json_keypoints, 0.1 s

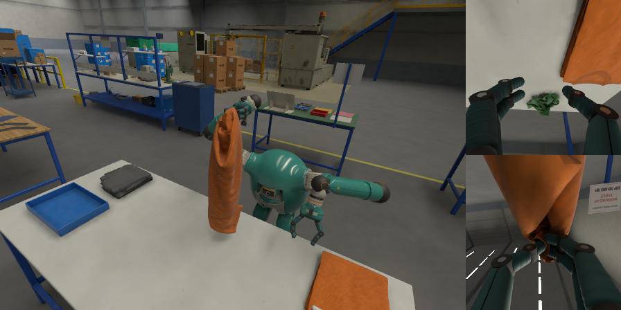R 519 -85 661, 100 5 -2, -5 100 5, 0, tips 0 -5 141, 12 9 145, -12 8 145. L 508 282 204, 43 -1 -90, 1 100 0, 60, tips 0 39 145, 12 -38 147, -12 -38 147. Base. Camera 1249 334 909, -78 -43 -45, -50 86 5
{"right": {"points": [399.0, -91.7, 663.9, 519.3, -95.4, 660.9, 518.3, -75.5, 661.9], "thumb": [0.0, -4.8, 141.3], "index": [11.5, 8.9, 145.3], "middle": [-11.5, 8.4, 144.9]}, "left": {"points": [456.8, 282.9, 312.7, 508.6, 321.9, 204.2, 507.9, 242.2, 204.4], "thumb": [0.0, 39.0, 145.3], "index": [11.5, -37.8, 146.7], "middle": [-11.5, -37.8, 146.9]}, "base": [0.0, 0.0, 0.000]}

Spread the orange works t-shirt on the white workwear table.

{"right": {"points": [399.1, -107.7, 694.2, 519.4, -111.4, 699.7, 518.3, -91.5, 700.6], "thumb": [0.0, 14.9, 129.4], "index": [11.5, -11.8, 135.1], "middle": [-11.5, -10.4, 135.2]}, "left": {"points": [456.8, 282.8, 312.8, 508.6, 322.2, 204.3, 507.9, 241.8, 204.5], "thumb": [0.0, 39.4, 145.3], "index": [11.5, -38.2, 146.7], "middle": [-11.5, -38.1, 146.9]}, "base": [0.1, 0.1, 0.000]}
